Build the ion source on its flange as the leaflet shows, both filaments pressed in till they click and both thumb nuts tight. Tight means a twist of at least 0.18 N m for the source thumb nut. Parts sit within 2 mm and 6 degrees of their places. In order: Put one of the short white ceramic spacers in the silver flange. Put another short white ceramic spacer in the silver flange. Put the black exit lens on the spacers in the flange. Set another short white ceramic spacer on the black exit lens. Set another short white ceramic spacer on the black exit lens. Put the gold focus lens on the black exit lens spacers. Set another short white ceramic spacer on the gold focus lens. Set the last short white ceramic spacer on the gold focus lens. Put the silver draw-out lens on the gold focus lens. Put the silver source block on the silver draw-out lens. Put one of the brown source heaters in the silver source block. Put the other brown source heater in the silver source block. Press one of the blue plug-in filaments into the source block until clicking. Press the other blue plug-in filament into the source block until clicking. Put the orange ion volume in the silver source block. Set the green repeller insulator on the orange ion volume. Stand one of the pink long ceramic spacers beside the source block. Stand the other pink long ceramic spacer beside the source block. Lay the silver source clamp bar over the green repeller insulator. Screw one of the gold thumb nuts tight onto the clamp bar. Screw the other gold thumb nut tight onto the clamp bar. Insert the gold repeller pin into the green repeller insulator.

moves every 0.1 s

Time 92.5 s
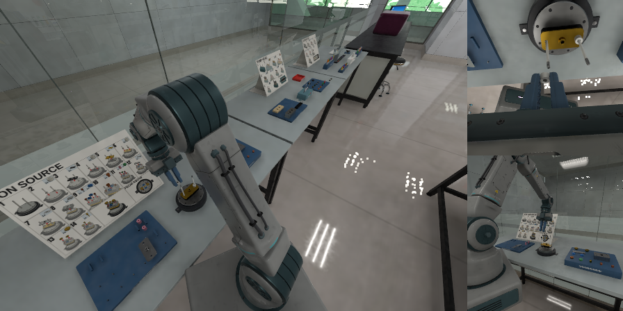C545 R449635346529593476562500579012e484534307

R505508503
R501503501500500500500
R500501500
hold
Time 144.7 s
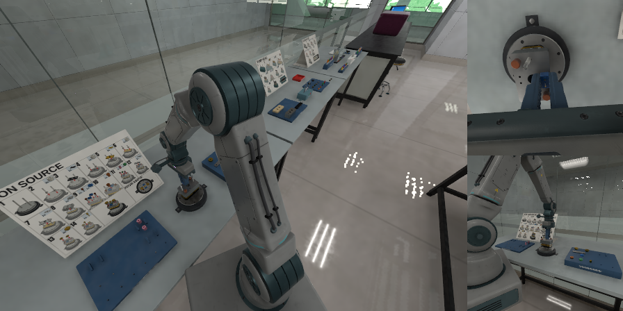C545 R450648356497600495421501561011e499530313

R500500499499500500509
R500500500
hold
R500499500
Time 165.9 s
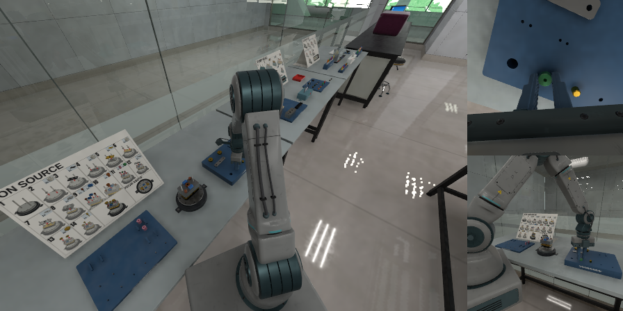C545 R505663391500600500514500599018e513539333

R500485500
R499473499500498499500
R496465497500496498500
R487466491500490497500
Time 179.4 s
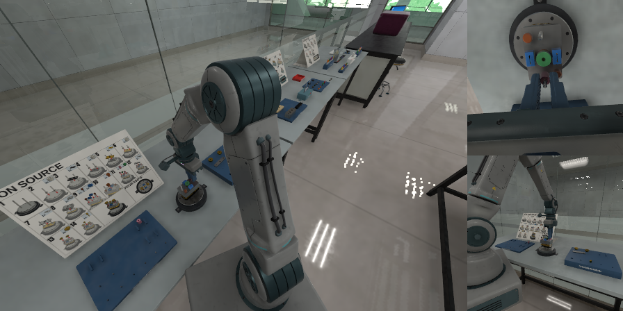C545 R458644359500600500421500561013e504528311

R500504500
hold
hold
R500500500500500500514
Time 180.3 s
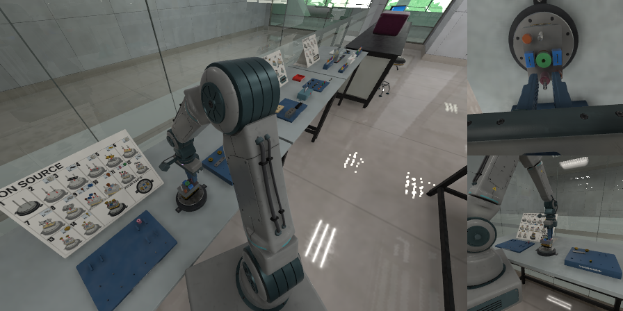C545 R458645359500600500421500561019e504528311

R499484499
R496472496
R490468491
R476476480
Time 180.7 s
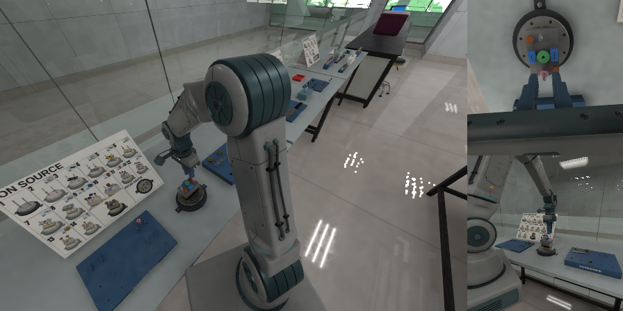C545 R456635357500600500421500561019e506526306

R463489470500500500507
R457498466
R457503466
R457509469
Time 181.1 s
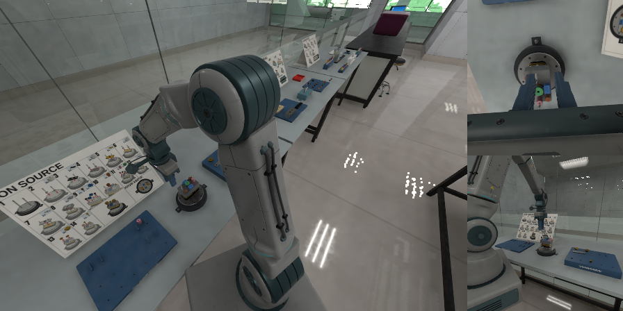C545 R440633344500600500421500561026e501526303

R457514470
R457518472
R457521473
R457523474
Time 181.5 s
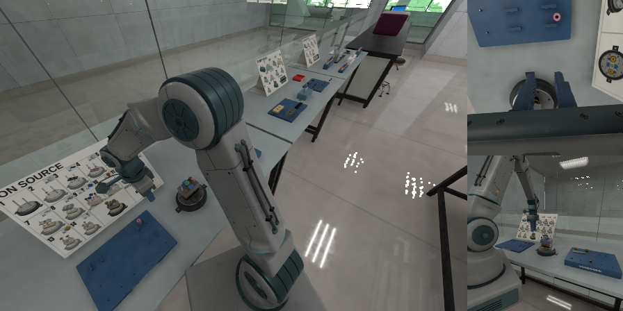C545 R421640331501600500421500561026e489531306

R460525476
R468528481
R478529487
R489523494
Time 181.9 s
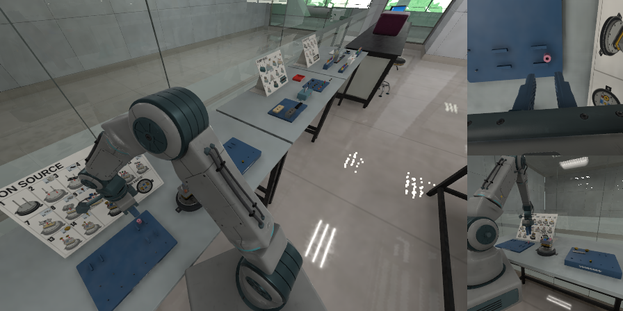C545 R408652323501600500421501561026e476539308

R496515498
R500507500
hold
hold
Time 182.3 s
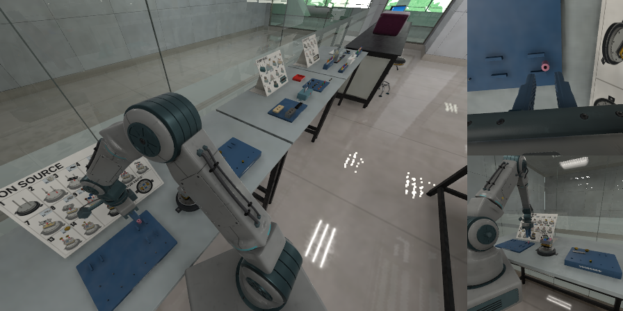C545 R407656323500600500421500561026e473541309

hold
hold
R500506500500500500496
R500512499
R499520500
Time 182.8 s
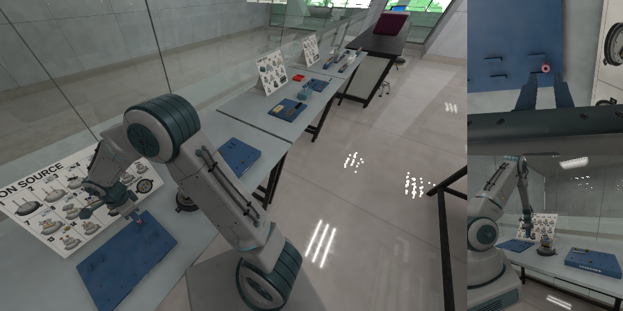C545 R407658322500600500421500561022e472542309

R499524500
R500521500
R501514500
R500506500500500501500
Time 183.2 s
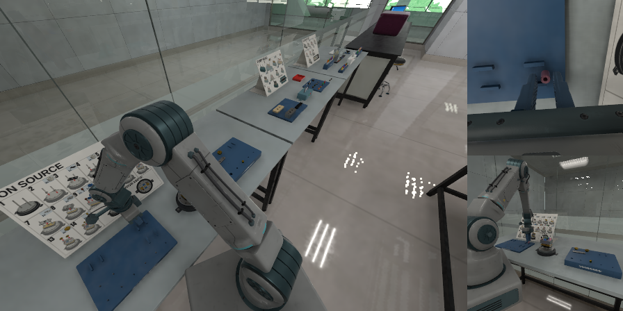C545 R407666322500600500421500561022e468546311

hold
hold
R501500500500500500487
hold
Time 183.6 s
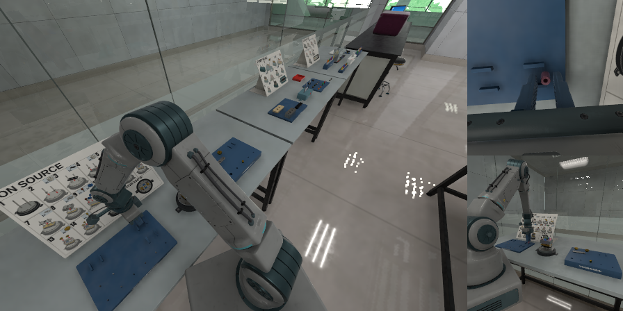C545 R407667322500600500421500561013e468546311

hold
hold
R500500500500500500495
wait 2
R500494500
R500487501e505493494
R503475502
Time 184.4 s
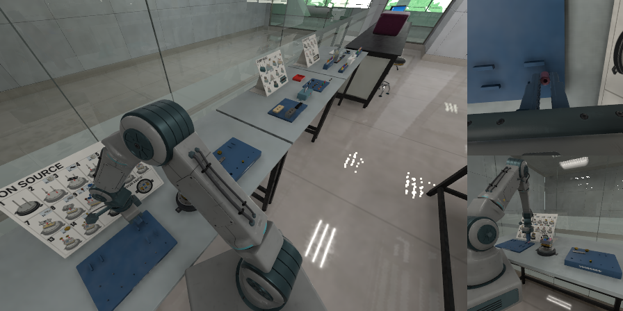C545 R407665323500600500421500561013e469545310

R507466504
R518462511
R528464518
R535468524
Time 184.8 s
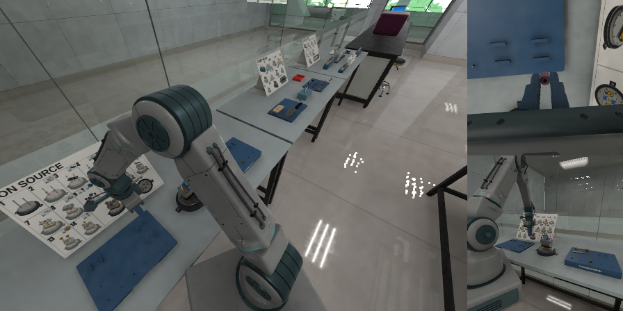C545 R413650327499600500421499561013e480536308

R537471525
R537473525
R538473525
R540475525
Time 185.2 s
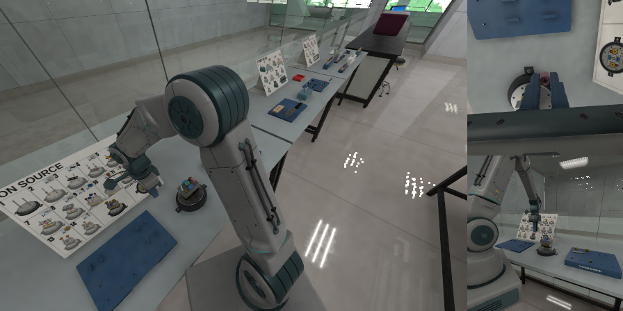C545 R429638338499600500421499561013e494529306

R541478523
R541487518
R537496513
R526504508
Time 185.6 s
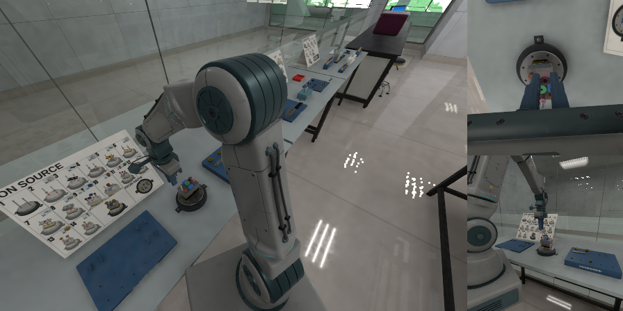C545 R445632346499600500421499561013e504525302

R513508504
R503507501
R501504500
hold
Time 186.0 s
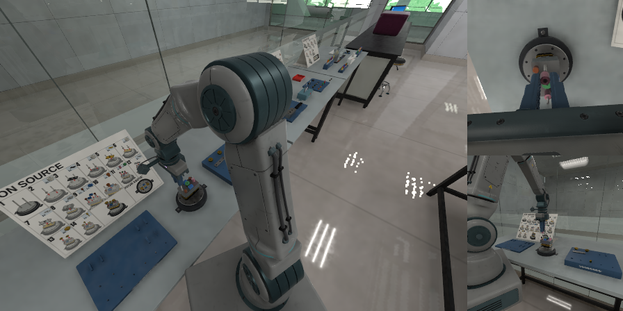C545 R449635346500600500421500561013e505525302

hold
hold
R499501500
R500504501
R500505501
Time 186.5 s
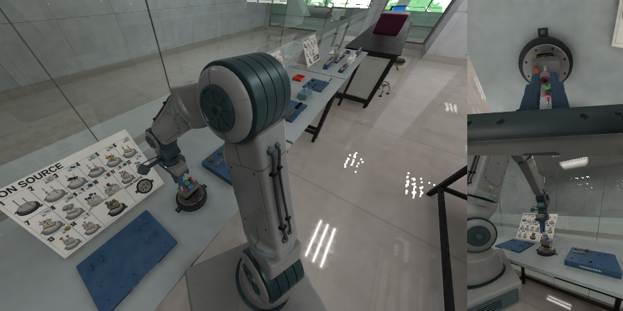C545 R449636347500600500421500561013e505525303

R500506501
R500506500
R501505500498500501500
R501505501497500502500
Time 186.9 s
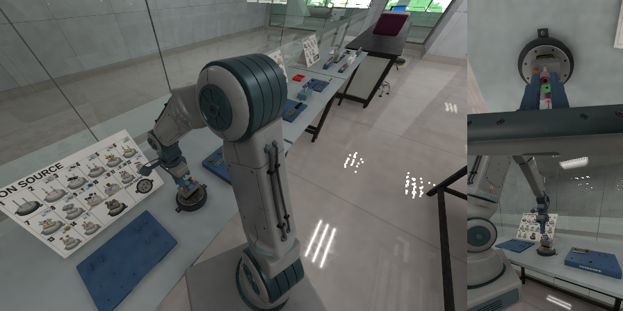C545 R449638347499600498421500561013e504525304

R501505501497500503500
R500505501498500502500
R500504500
R500504500501500499500
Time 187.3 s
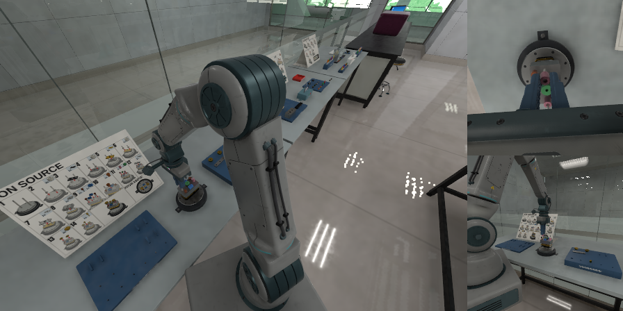C545 R449640347497600496421500561013e504526306

R500504499503500497500
R500505499504500497500
R499505499503500498500
R500505500
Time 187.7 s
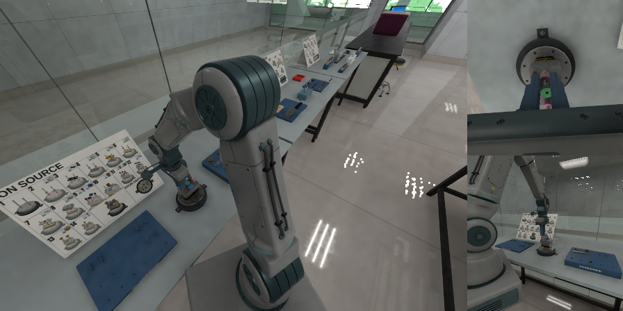C545 R449642347500600500421500562013e503526306

R500505500
R500505500
R500505500
R500505500
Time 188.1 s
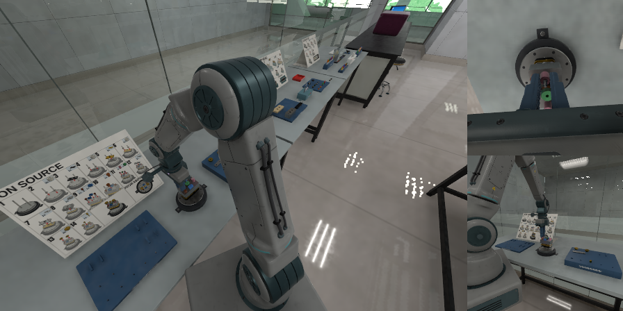C545 R449644347500600500421500561013e502527307

R500505500
R500504500
hold
R500501500
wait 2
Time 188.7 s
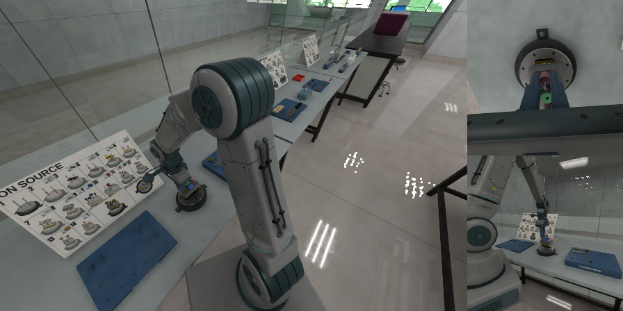C545 R449645347500600500421500561013e501527308

R500501500500500500515
R500501500500500500506
hold
hold
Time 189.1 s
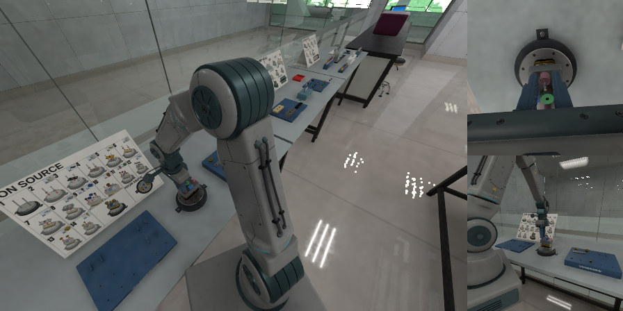C545 R449646347500600500421500561019e501528308

R500498500
R500492500
R501484501
R504473505
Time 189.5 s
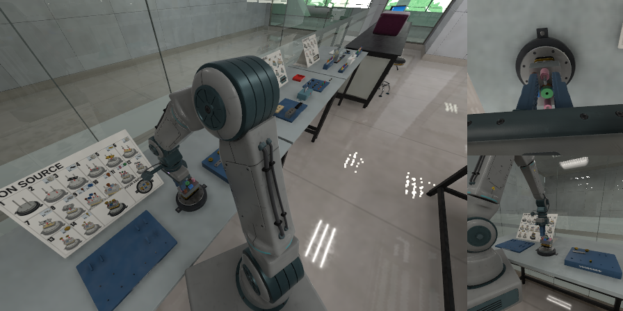C545 R449641347500600500421500561019e502527306

R509468512
R518476526
R526489539500499500517
R531498546499498499500
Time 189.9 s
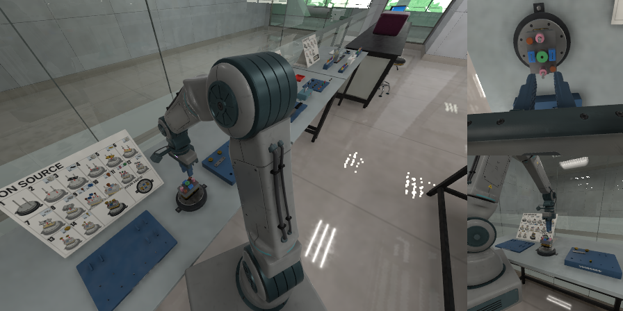C545 R457633359500600500420500561036e507525305

R531503546
R530507545500498500500
R529511545501498500500
R528514545501498500500
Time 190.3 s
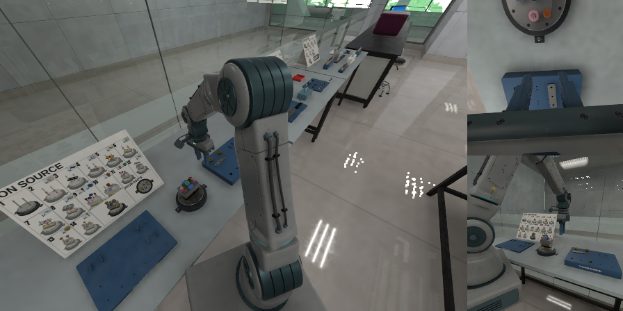C545 R469636379500600500419500558036e509529315

R526517545
R526519545500499500500
R525521542500498500500e502519531
R520525533
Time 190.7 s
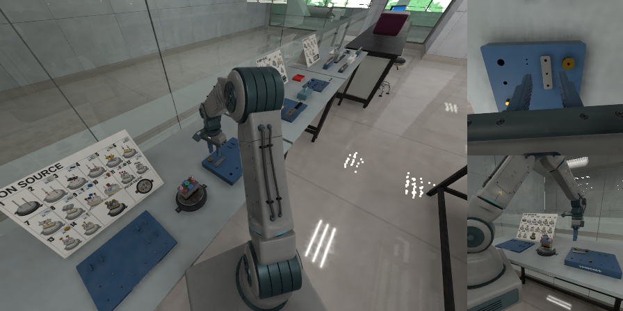C545 R480644397500600499417500556036e511536329

R514526523501499500500
R507522512
R503516505
hold
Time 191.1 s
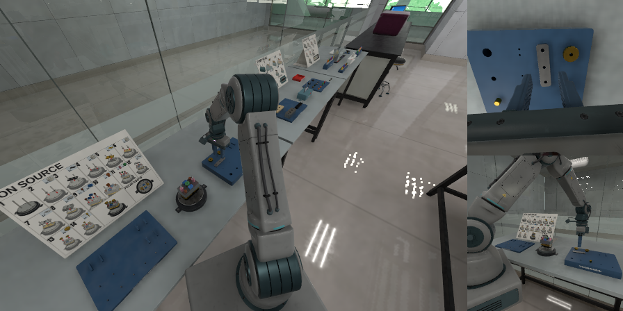C545 R482653402500600500417500556036e511542336

R500502499
hold
hold
R500506500500500500496
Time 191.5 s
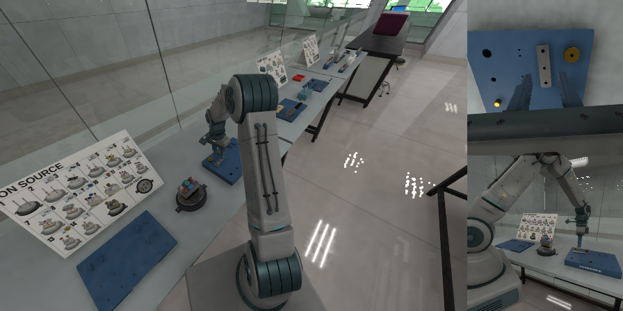C545 R482653401500600500417500556034e511542336

R500512500
R501520500
R501524500
R500521500
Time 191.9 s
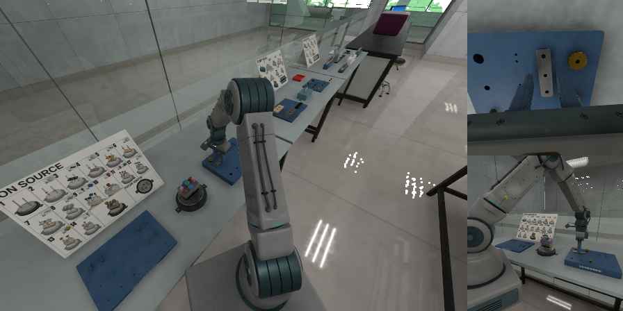C545 R483662401500600500417500556032e510545340

R499514500
hold
R500502500
hold
R500500500500500500478
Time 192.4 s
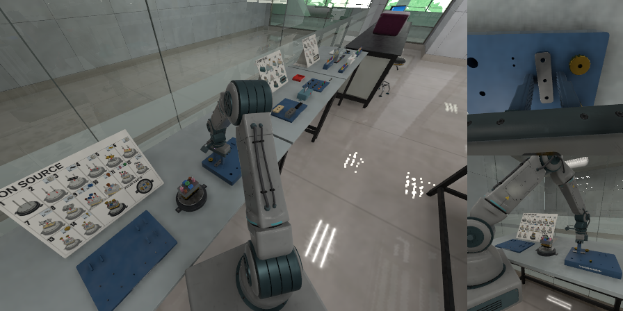C545 R483664401500600500417500556032e510547341

hold
hold
hold
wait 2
R500493500
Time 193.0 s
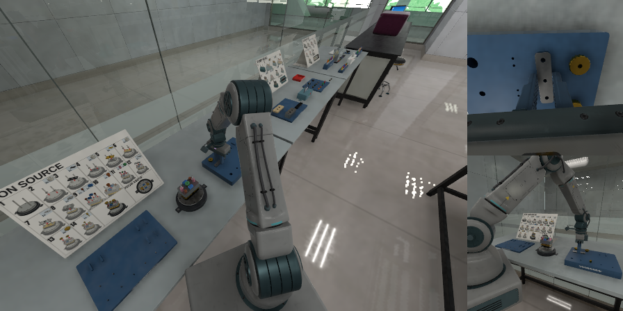C545 R483664401500600500417500556020e510547341

R500485499
R498472496
R495463490
R487460479500501500500
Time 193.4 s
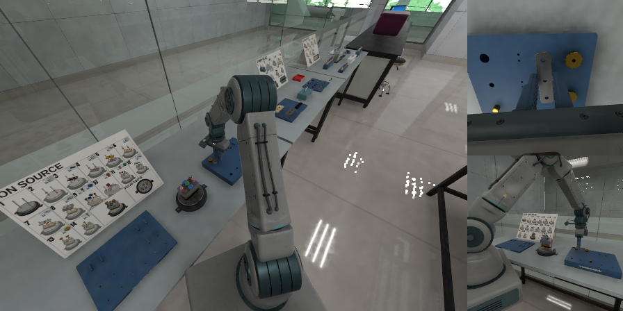C545 R481654399500600500417500556020e511542336

R480465467500502500500
R475469460500502500500
R474472458499502500500
R474477456499502500500
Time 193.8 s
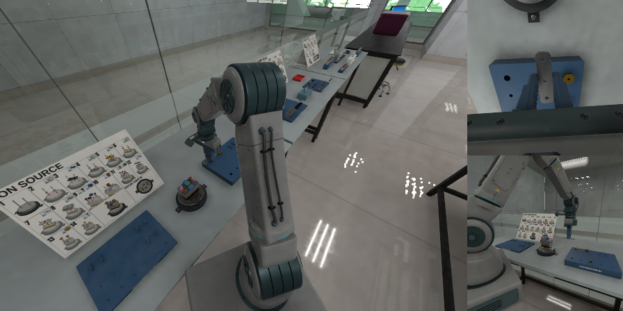C545 R472640384500600500419500558020e509532321

R473482455500502500500
R471488453500502500500
R471494453499502500500
R473498456
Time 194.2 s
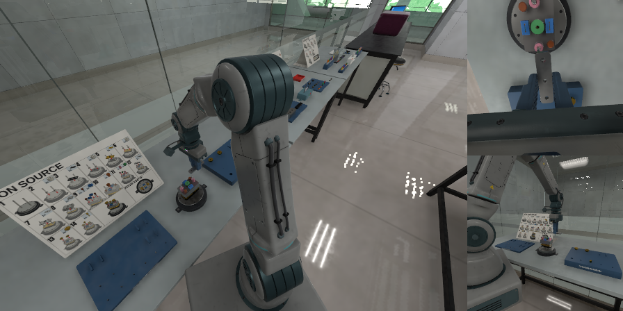C545 R462635367500600501420500561020e508526309

R476500462500501500500
R484505474
R492509487
R497508496
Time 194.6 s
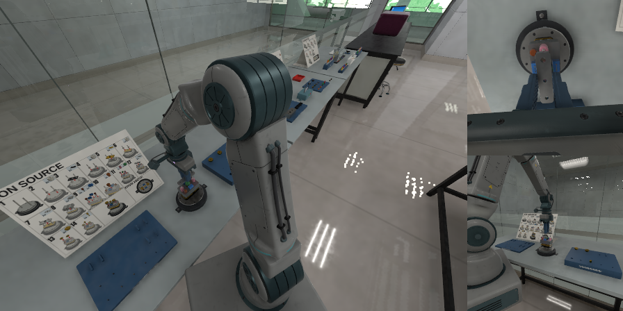C545 R454637353500600501421500562020e506525305

R499504499
hold
hold
hold
hold
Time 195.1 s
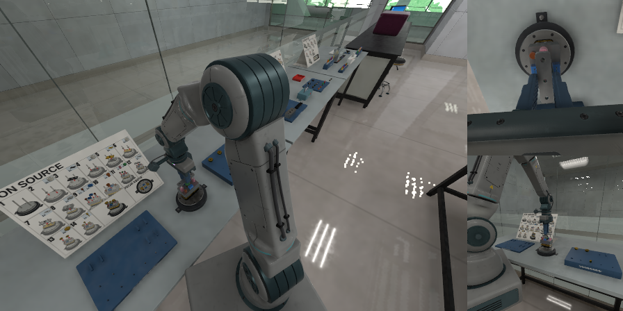C545 R453638352500600500421500562020e505526305

R500500500502500498500
R500500501504500497500
R500500500504500497500
R500500500504501497500
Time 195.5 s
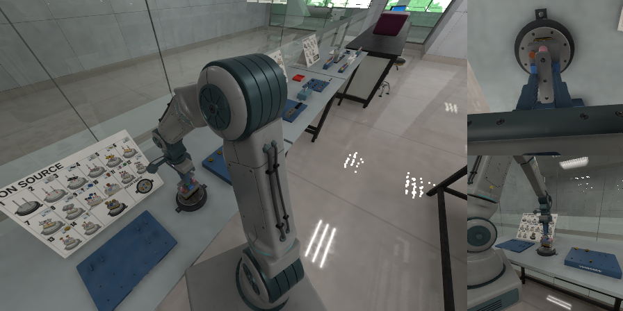C545 R453638353503600504421500562020e504526304

R500500501504501497500
R500500501504500497500
R500501500504500497500
R500501500504500497500
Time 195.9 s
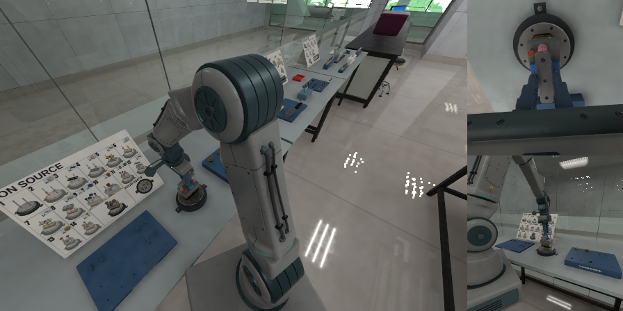C545 R453638353508599510422500562020e503526303

R500500500504500497500
R500500500503500497500
hold
R500502501501500499500
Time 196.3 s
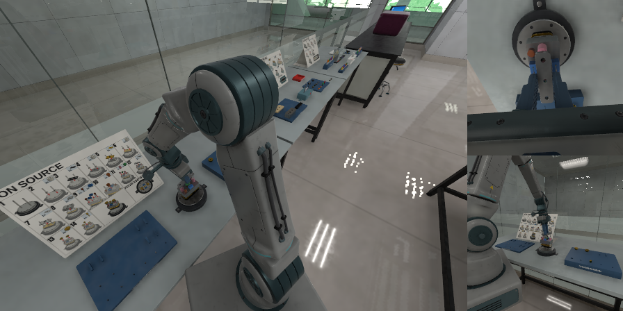C545 R453639353512598514422500562020e501526303

R500504501
R500505500499500498500
R500505501496500495500
R500505501494500492500
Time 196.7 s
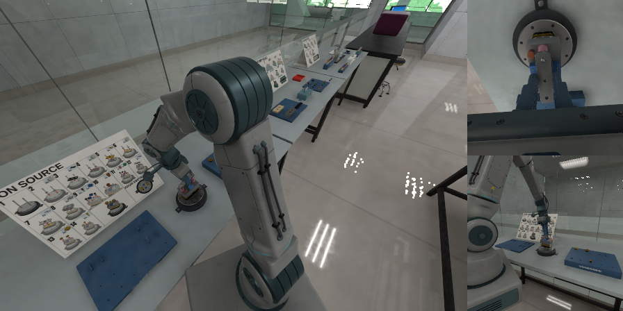C545 R453640353515598512422504562020e499527305

R499505501494501492500
R499506501496501495500
R499507501
R499505501501499501500
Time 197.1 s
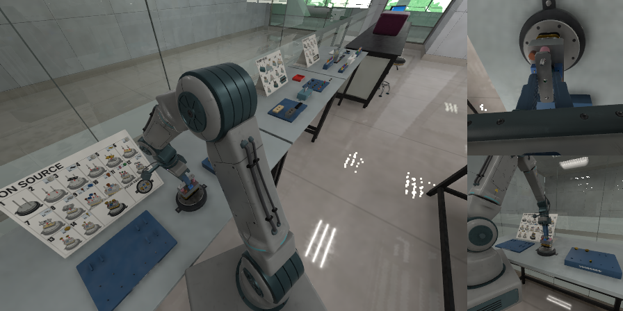C545 R453642353523597506423515562020e495530310

R500500500500500500500
hold
hold
hold
